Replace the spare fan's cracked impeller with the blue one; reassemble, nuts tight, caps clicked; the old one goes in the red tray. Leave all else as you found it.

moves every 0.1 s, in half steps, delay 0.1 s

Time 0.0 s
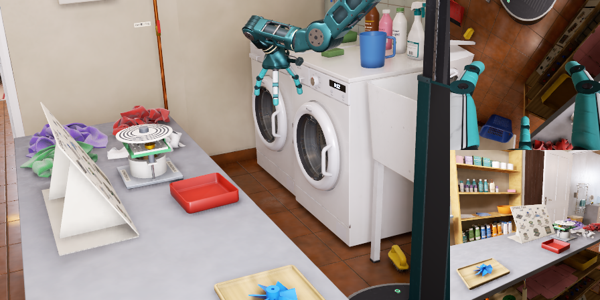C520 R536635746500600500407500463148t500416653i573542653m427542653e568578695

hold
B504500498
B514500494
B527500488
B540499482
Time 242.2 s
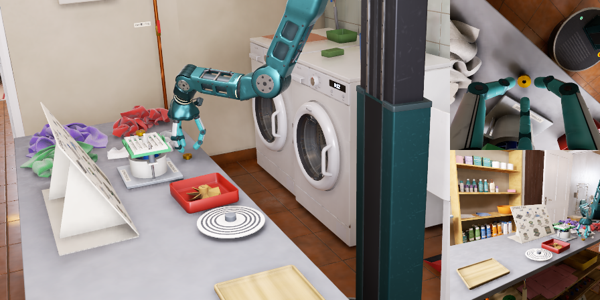C520 R459659703500600500547500412039t500472652i524514653m476514652e525597657

Re500476500
hold
R500498500e500488500
Re500490500
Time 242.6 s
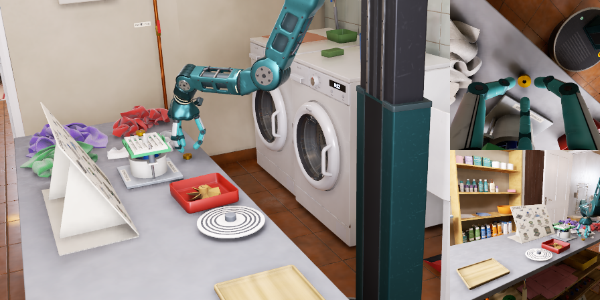C520 R459659704500600500547500412039t500472652i524514653m476514652e525594658

hold
hold
hold
R500502500500488500500
R499508502502476501500
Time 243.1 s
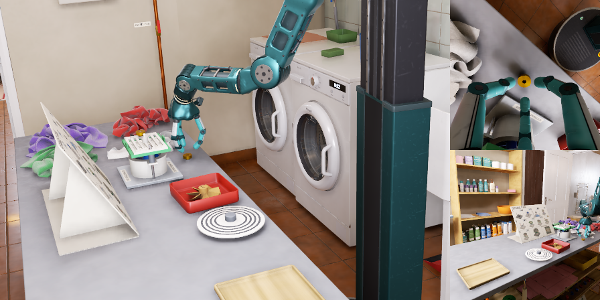C520 R459659704500600500548500412039t500472652i524514653m476514652e525593658

R499512502502470501500
R499514502500466500500
R499518502500468500500
R500522500500474500500t500502500i497498500m502499500
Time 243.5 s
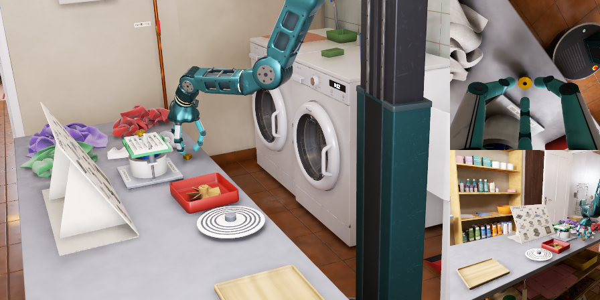C520 R459662704500600500567500426039t500472652i524514653m476514652e527593658

R500524500500484500500t500504500i495497500m504498500
R500520500t500504500
R500510500500498500500t500504500i495497500m504498500
R500502500t500504500m504498500
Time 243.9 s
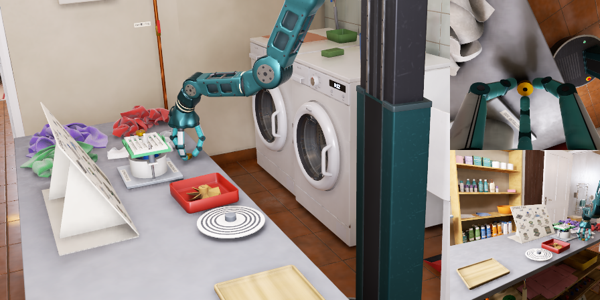C520 R459667704500600500574500433031t500476652i520511653m479512652e527593659

Rt500504500
Rt500501499i497498498m502499499
Rt500504498i492495496m507496497
Rt500508496i487492493m512493494
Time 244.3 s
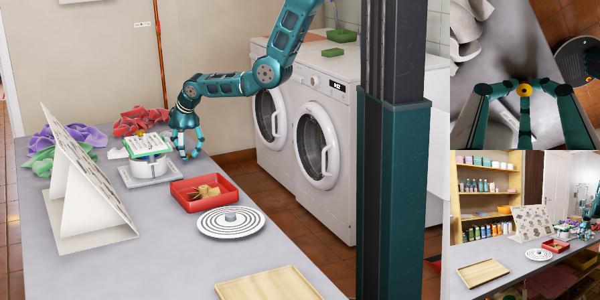C520 R459667704500600500574500433027t500478652i518510653m481511653e527593659

Rt500509496i487492493m513493493
hold
R500498500i488493494
R500486500
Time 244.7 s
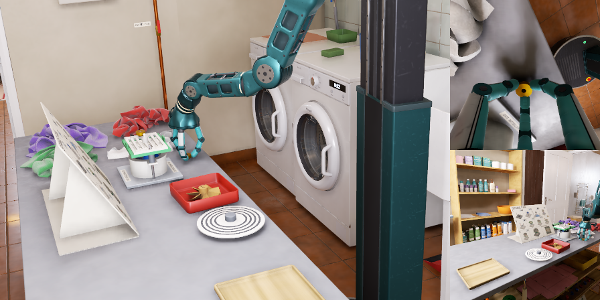C520 R459667704500600500574500433024t500479651i516509652m483510651e527593659

R498468496
R492442482
R485424468500496500500
R477418453500492500500
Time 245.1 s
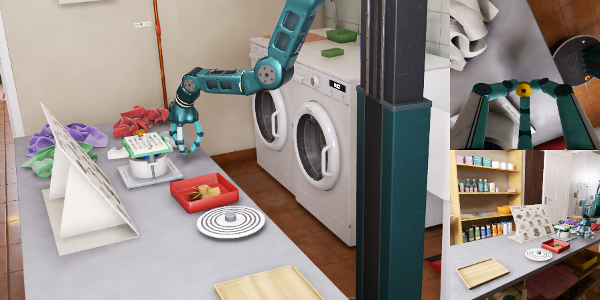C520 R457658701500600501575500433024t500479651i516509652m483510651e528594657

R471420440500490500500
R466422430498488499500
R463428427498486499500
R459440422498480499500
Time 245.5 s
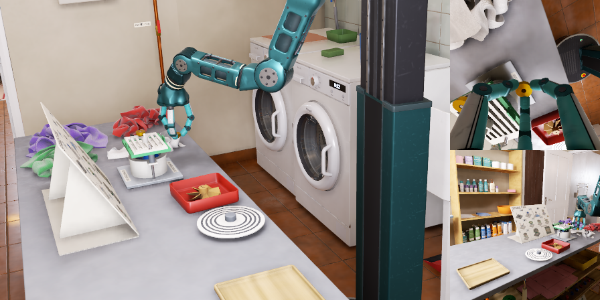C520 R451641688500600501580501440024t500479651i516509652m483510651e525594653

R458454415498476499500
R456462411500470500500
R457468412500468500500
R466482430497474500500i489493494m511493494
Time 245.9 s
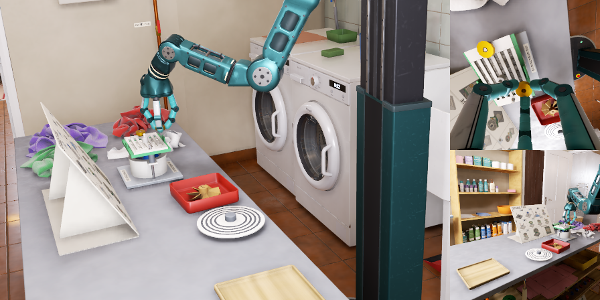C520 R442631670500600501590501457024t500479651i516509652m483510651e519591648

R477496450497480500500t500509496i489493494m510493494
R487506473500488500500i489493494m510493494
R494508489500494500500i489492494m510492494
R498508499i489492494m511492494
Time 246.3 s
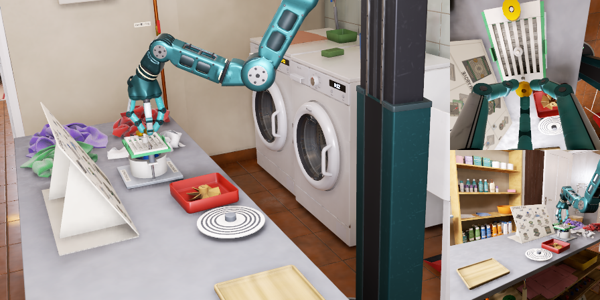C520 R437630660500600501595500469024t500479651i516509652m482510651e517590646

R500506500499500502500i489492494m511492495
Ri489492494m511492495
Ri489492494m510492495
Ri489492494m511492494
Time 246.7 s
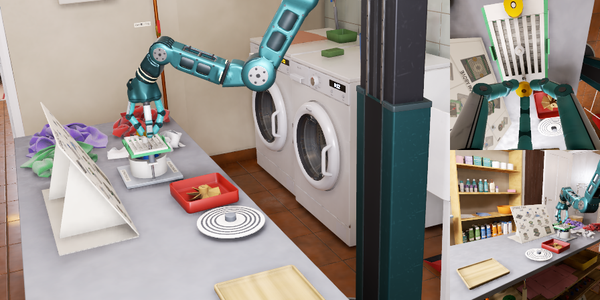C520 R437631660500600500595500469024t500479651i516509652m482510652e517591646

Ri489492494m511492494
Ri489492494m511492494
Ri489492494m511492494
Ri489492494m511492494
Ri489492494m510492494
Ri489492494m510492494
Ri489492494m510492494
Ri489492494m510492494
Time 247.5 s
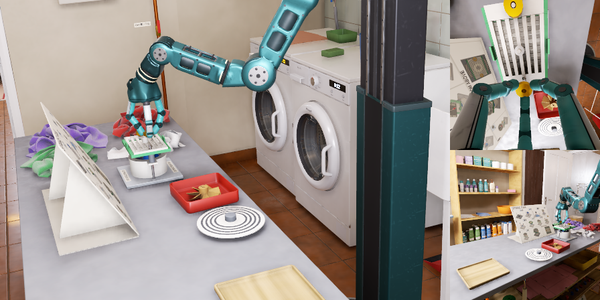C520 R437631660500600500595500469024t500479651i516509652m482510651e517591646

R500502500i489492494m510492494
R502504501i489492494m510492495
R502508501i489492494m510492495
R500510500i489492494m510492495
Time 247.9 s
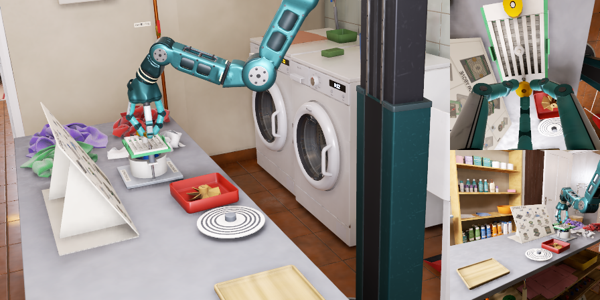C520 R437632660500600500595500469024t500479651i516509652m482510651e517591646

R500510500i489492494m510491494
R500510500i489492494m510491494
R501510498i489492494m510491494
R501510498i489492494m510491495
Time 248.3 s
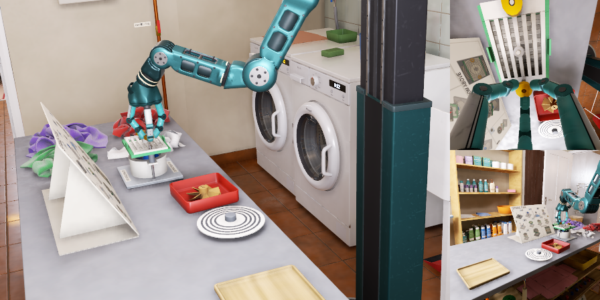C520 R437635660500600500595500469024t500479651i516509652m482510651e518591646

R500510500i490492494m510491495
R500510500i490492494m510491495
R500510500i490492494m510491494
R500510500i490492494m510491494
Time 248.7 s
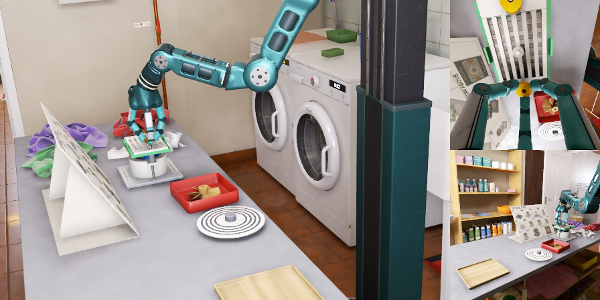C520 R437637660500600500595500469024t500479651i516509652m482510651e518591646

R500508500i490492494m510491494
R500508500i490492495m510491495
R500510500i490492495m510491495
R500510500i490492495m510491495
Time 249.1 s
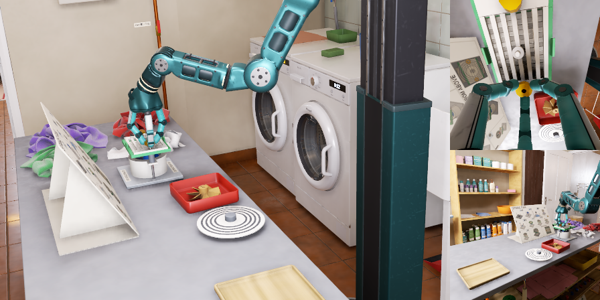C520 R437639660500600500595500469024t500479651i516509652m482510651e519591646

R500506500i490492494m510491494
Ri490492494m510491494
Ri489492494m510491494
Ri490492494m510491494
Ri490492494m510491494
R500500500500498500500i490492495m510491495
R500498500500504500500i490492495m510491495
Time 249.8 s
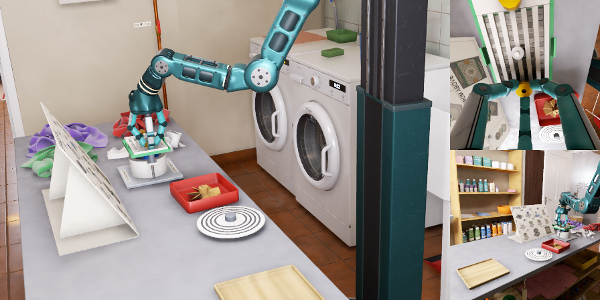C520 R437640660500600500595500469024t500479651i516509652m482510651e519592646

R500498500500542500500i490492495m510491495
R500500500500584500500i490492494m510490494
R500500500501602498500i490492494m510490494
R500500500501606498500i490492494m510490494
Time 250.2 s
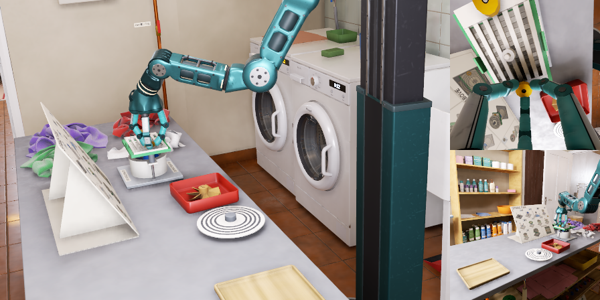C520 R437640660500600500575500434024t500479651i516509652m482510652e514589643

R499500502500608500500i490492495m510490494
R499498502500606500500i490492495m510490494
R500498503501606498500i490492495m510490494
R499500504501606498500i490492494m510490494
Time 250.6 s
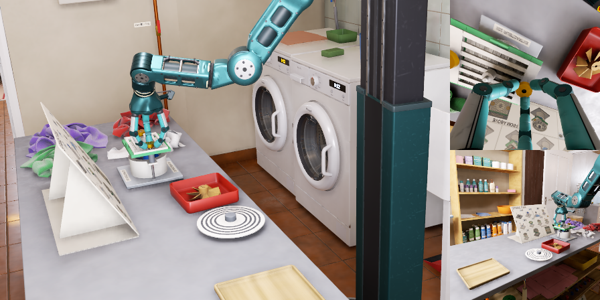C520 R437640659500600500505500400024t500479651i516509652m482510652e502581641

R499498504501600498500i490492494m510490494
R500498506500590500500t500506498i492494496m508492496
R500498506500562500500t500502499i497498499m503497499
R502498504498524499500t500499500i500500501m499500500
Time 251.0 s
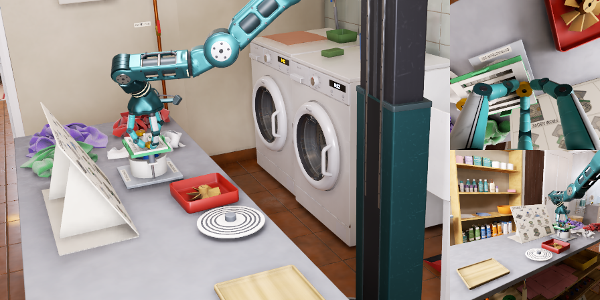C520 R437640659500600501439500421024t500480651i517510652m482510652e490568643

R502500504498466499500t500498500i501500500m499501500
R502500504497418500500t500498500i501500499m498501500
R502502501499396502500t500498500
R501500498500392500500t500499500
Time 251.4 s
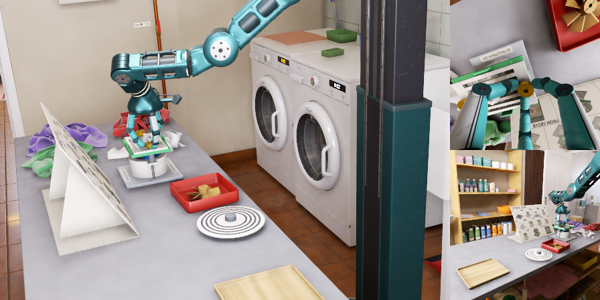C520 R437639660501600500469500405029t500478651i519511653m480512652e499578642

R500500497500392500500t500501500m500500499
R500502497499392502500t500501500
R501502498500394503500
R500500500500394503500t500500502i499499501m501499501
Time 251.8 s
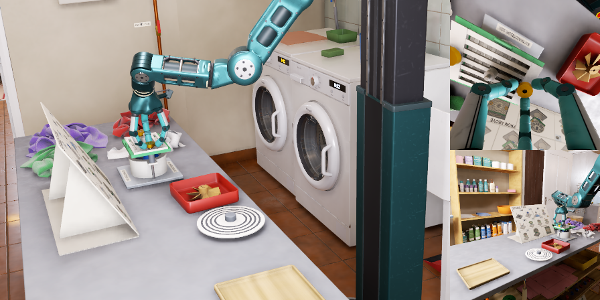C520 R437640660501600500547500412029t500478651i519511652m479512652e512588642

R500500500499392502500t500500501i498499499m502499499
R500500500499400502500t500505498i492495496m507496497
R499500502499438502500t500510495i487492493m513493494
R498500499499486502500t500511495i488493494
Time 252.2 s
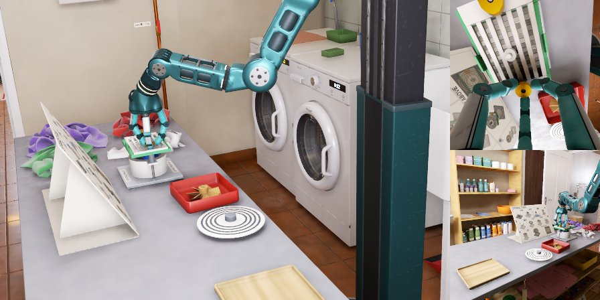C520 R437640660500600501594500467025t500478652i515509650m480511651e518591646

R500500497499542502500i490495496m513493495
R501500498499584502500t500505498i495497498m508495497
R500500497500602500500t500506497i493496497m509494496
R498500499500608500500t500508497i492496496m511493495
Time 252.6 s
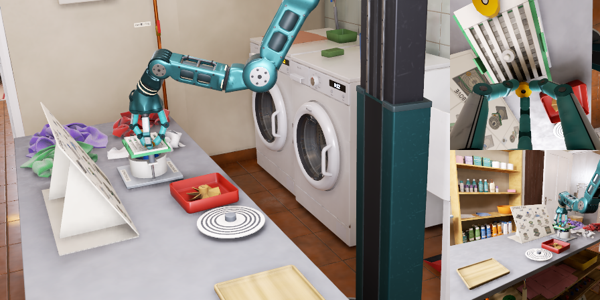C520 R437640660500600500575500434024t500479651i514508650m481511651e515589643

R497500500500608500500t500509496i491495495m512493494
R497500500501608498500t500509497
R496500502501606498500m512492494
R497498503501604498500t500508497i490495496
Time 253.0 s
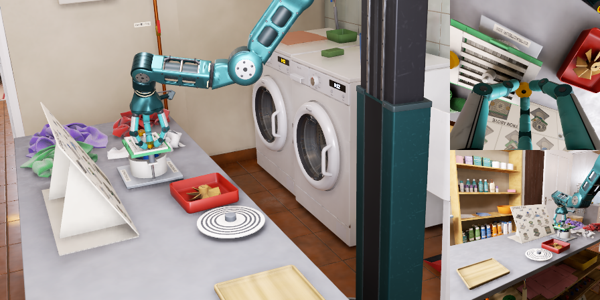C520 R437640659500600500505500400023t500480651i515508650m481511651e502581641

R497498503501602498500
R499498504501592498500t500506498i492496497m509494496
R500498506500562500500t500502499i497498499m503498499
R500498506500530500500t500499500i500500499m499500500
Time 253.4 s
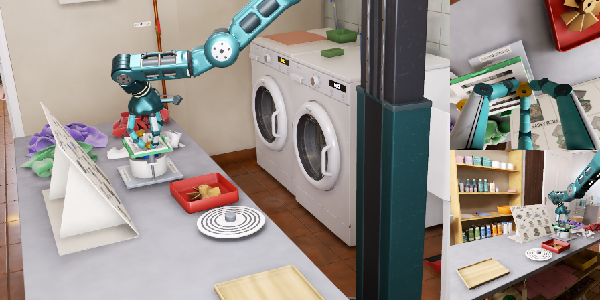C520 R437640659500600501439501420024t500480652i515509651m481511651e491569643

Rt500498500i501500499m499501500
R499500504498502499500t500497500i501500499m498501500
hold
hold
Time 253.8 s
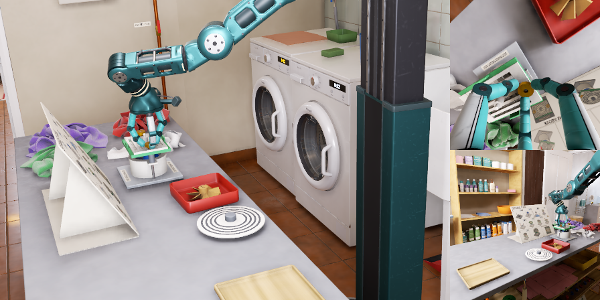C520 R437639660500600500433501426029t500477652i519511651m479512652e489567644

R500502500500456500500i498499499m501500500
R500500500499412502500i497498499
R503500500500394500500
R503500500500392500500
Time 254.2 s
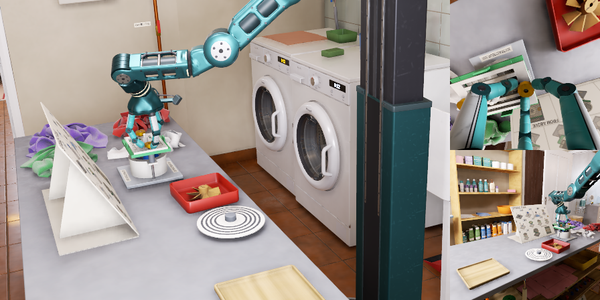C520 R437640660500600499469499405030t500477652i519511651m479512652e499578642

R503500500500394500500i496498499
R502500501502394501500
R500502500502394501500i498499499
R502502501500394500500t500501501i503501502m499501501
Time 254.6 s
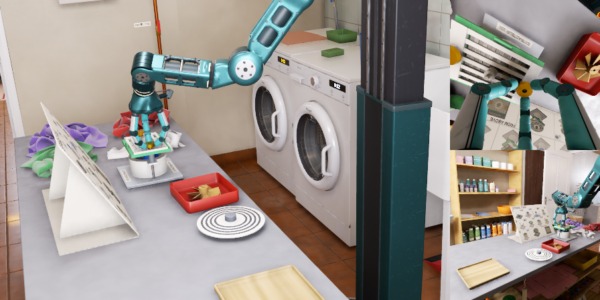C520 R437639660500600500548500412029t500477652i517510651m479512652e512588642

R502500501499394502500t500499500i501501501m501500500
R499500502499402502500t500503499i496498499m506497498
R499502502500438500500t500508497i490494496m512493495
R499504502500486500500t500511496i488493494m513492494
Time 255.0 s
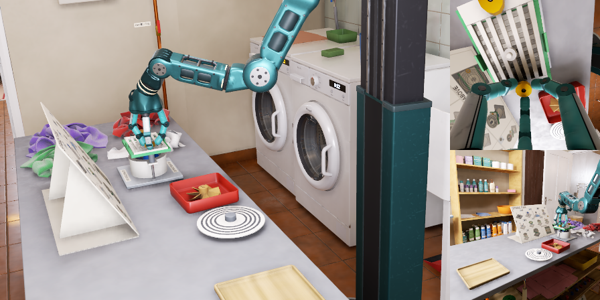C520 R437639660500600500594500467027t500477651i517510651m480511652e518591646

R500502500500542500500t500507498i491495496m510494496
R500502500500584500500t500507497i490494495m511494495
R500502500500604500500t500508497m512493495
R500502500500608500500
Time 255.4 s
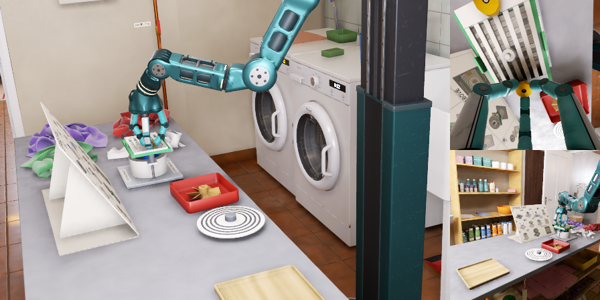C520 R437640660500600500575500434024t500479651i516509651m481511651e515589643

R499502502501608498500
R499502502501606498500
R499502502501606498500
R497502503500606500500
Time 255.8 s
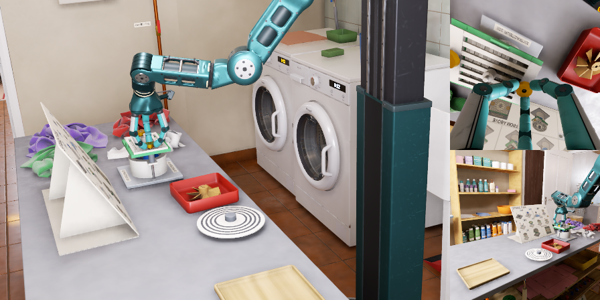C520 R437640659500600500505500400024t500479651i516509651m481511652e502581641

R499502504500602500500
R499500504500590497500t500506498i492496496m509495496
R502500504500560497500t500502499i497498499m503498499
Rt500499500i499500500m499500500
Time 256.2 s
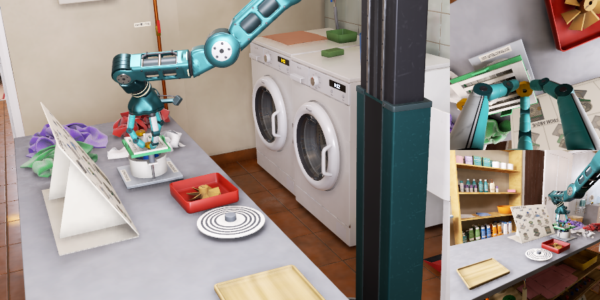C520 R437640659500600501439501420024t500479651i516510651m481511652e490568643

R502502504497468500500t500498500i501500500m499501500
R500502503497418500500t500497500i501500500m498501500
R502502501500396500500t500498500
R502500501500392500500i498499499
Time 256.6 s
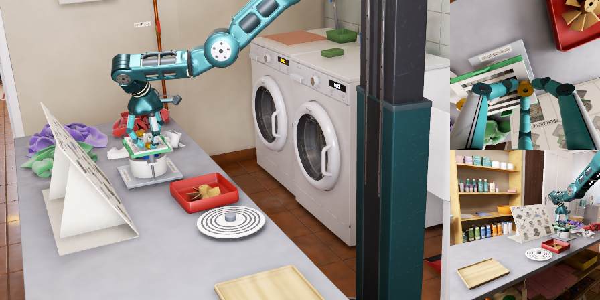C520 R437640660500600500469500405030t500477651i519511652m480512652e499578642

R501500498500392500500
R500500500500394500500t500501500
R500502500500394500500
R502500501500394503500t500500501i502501501m502499500
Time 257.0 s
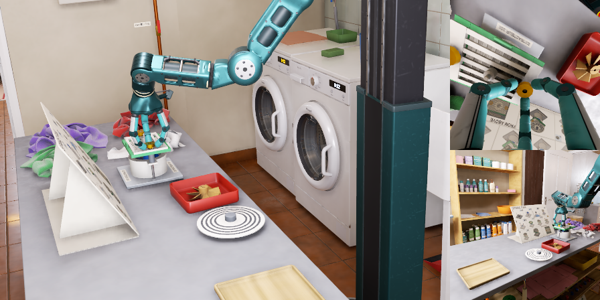C520 R437640660501600500548499412030t500477651i519511651m479512652e512588642

R503500500500394503500t500499501i500500501m501499500
R502500501499400502500t500503499i495497498m506496498
R499500502499438502500t500508497i488493495m511493495
R499500502500486500500t500510496i487492494m513492494
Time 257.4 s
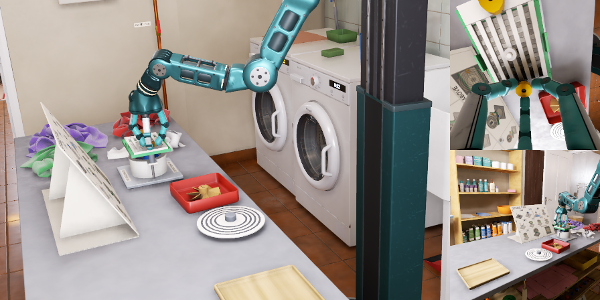C520 R437640660500600500594500467026t500478652i517510651m481511652e519591646

R500502500500542500500t500507497i490495495m510494495
R501502498500584500500t500506498i491495496
R501500498500602500500m511494495
R498500499500608500500t500507497i489494495m512493494
